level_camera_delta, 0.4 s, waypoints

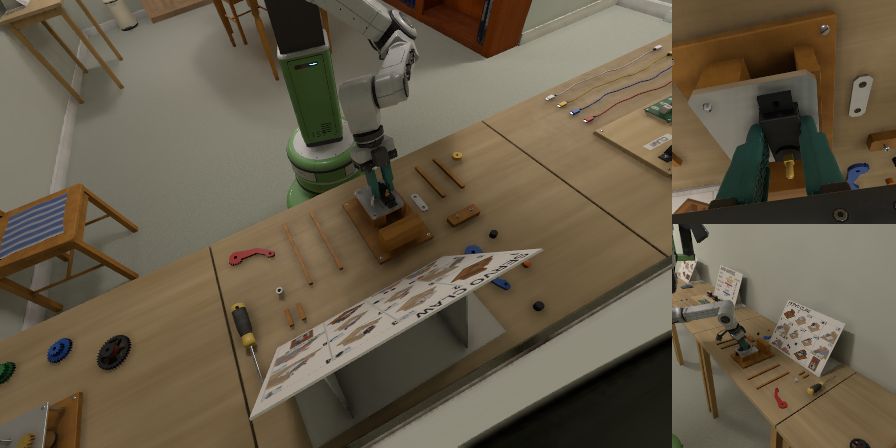R 28 573 500, 16 92 -35, 91 0 42, 28. Base. Camera 648, -13 81 57, 99 15 0

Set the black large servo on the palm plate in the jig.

R500502500500500500512 B500500500
